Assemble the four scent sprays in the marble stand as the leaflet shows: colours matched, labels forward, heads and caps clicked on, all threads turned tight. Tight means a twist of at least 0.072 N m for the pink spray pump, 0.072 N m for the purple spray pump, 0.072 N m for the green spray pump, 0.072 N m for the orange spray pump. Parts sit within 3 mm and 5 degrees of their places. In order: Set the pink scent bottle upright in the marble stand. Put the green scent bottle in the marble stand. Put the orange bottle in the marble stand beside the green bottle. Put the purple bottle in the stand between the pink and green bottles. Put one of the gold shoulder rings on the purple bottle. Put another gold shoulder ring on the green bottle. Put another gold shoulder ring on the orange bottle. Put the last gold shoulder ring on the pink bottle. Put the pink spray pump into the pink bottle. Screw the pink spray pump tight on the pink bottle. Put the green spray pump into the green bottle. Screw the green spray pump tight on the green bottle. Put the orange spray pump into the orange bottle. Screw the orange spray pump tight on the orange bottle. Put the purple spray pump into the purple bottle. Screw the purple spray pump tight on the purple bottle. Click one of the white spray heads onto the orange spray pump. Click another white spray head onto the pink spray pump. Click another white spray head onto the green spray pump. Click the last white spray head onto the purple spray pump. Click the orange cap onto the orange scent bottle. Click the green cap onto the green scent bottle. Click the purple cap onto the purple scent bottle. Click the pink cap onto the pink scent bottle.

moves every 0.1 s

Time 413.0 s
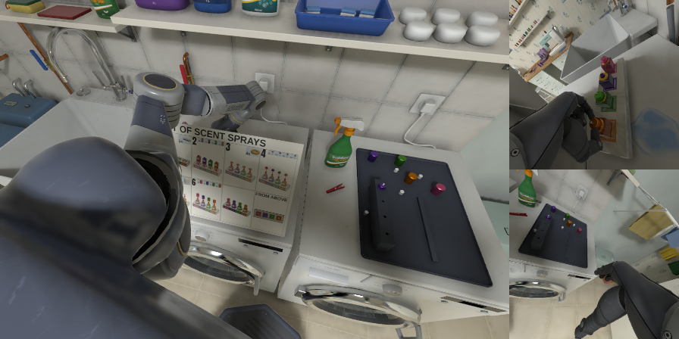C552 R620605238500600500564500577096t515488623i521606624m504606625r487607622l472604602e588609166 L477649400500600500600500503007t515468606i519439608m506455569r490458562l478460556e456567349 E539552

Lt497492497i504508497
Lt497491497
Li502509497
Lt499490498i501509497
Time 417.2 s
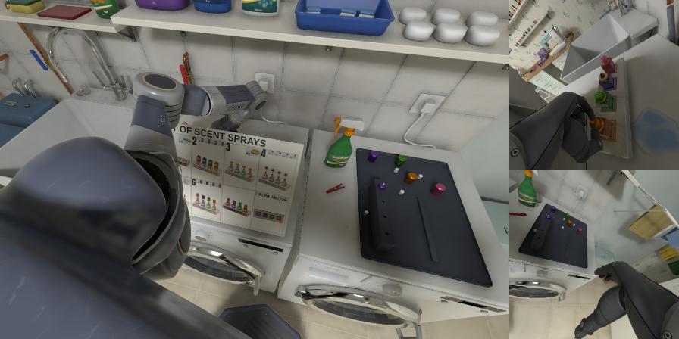C552 R620605238500600500564500577096t515488623i521606624m504606625r487607622l472604602e588609166 L477649400500600500600500503007t516468607i519439608m506455569r490458562l478460556e456567349 E539552

Li502508497
hold
Lt498502500i502498500
Lt497504500i502495500
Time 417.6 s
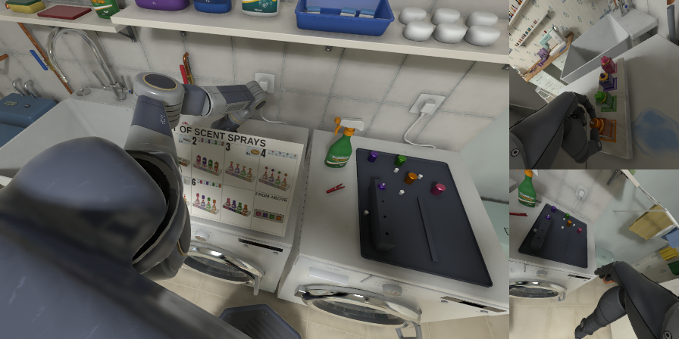C552 R620605239500600500564500577096t515488623i521606624m504606625r487607622l472604602e588609166 L477649400500600500600500503007t514469607i522439608m506455569r490458562l478460556e456567349 E539552

hold
Lt501503500i498496500
Lt504501500i495498500
Lt506501500i494499500
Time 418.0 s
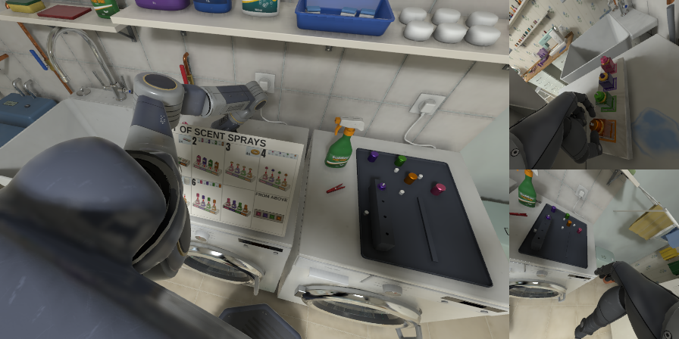C552 R620605238500600500564500577096t515488623i521606624m504606625r487607622l472604602e588609166 L477649400500600500600500503014t514473607i521434608m506455569r490458562l478460556e456567348 E539552

Lt505499500i497500500
Lt503497499i499504499
Lt501493498i501508498
Lt500490497i501511497
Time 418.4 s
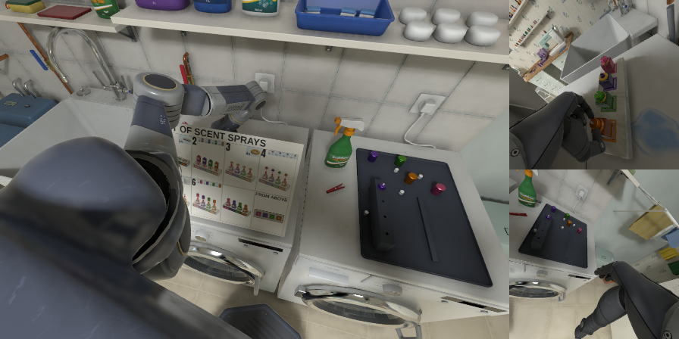C552 R620605238500600500564500577096t515488623i521606624m504606625r487607622l472604602e588609166 L477649400500600500600500503010t519471606i518437608m506455569r490458562l478460556e456567349 E539552

Lt498492498i501508498
hold
hold
Li501507497
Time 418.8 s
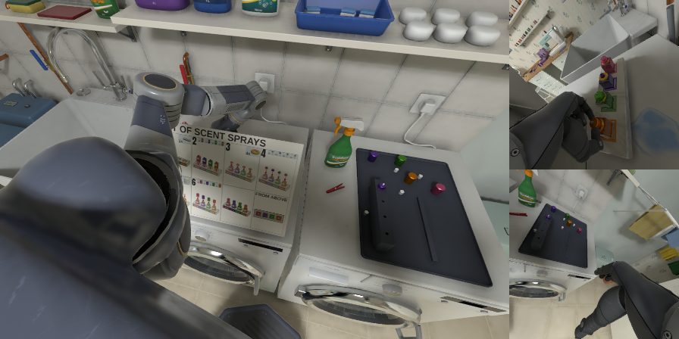C552 R620605239500600500564500577096t515488623i521606624m504606625r487607622l472604602e588609166 L477649400500600500600500503007t517469607i518439608m506455569r490458562l478460556e456567349 E539552

hold
Lt499494498i502507497
hold
Lt498493497
hold
Lt499502500i500498500
Lt500504500i501495500
Li501494500
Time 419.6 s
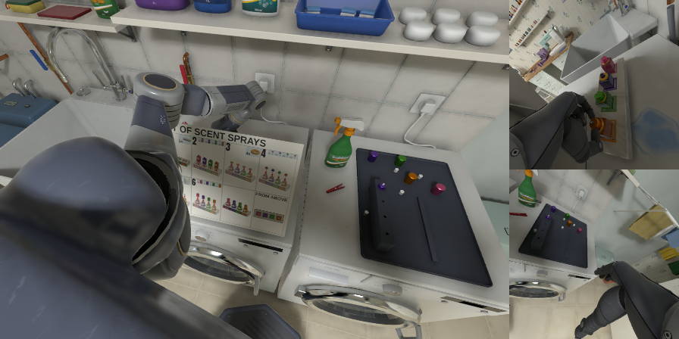C552 R620605239500600500564500577096t515488623i521606624m504606625r487607622l472604602e588609166 L477649400500600500600500503011t516471607i519436608m506455569r490458562l478460556e456567349 E539552

Li500496500
Lt502501500i498498500
Lt503501500
Li498500500
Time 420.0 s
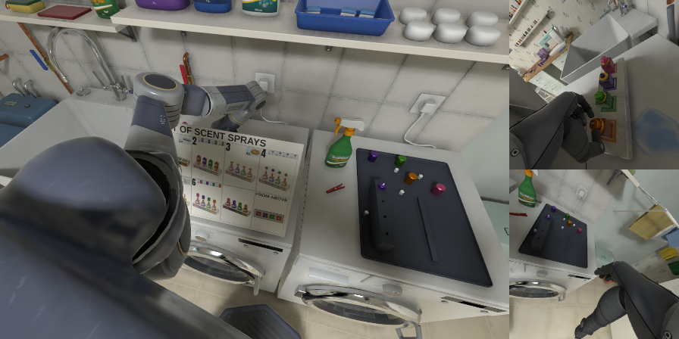C552 R620605238500600500564500577096t515488623i521606624m504606625r487607622l472604602e588609166 L477649400500600500600500503014t518473607i518433608m506455569r490458562l478460556e456567349 E539552

Lt501498500i499503500
Lt500494499i500507499
Lt500491498i502510498
Lt499491498i502510497
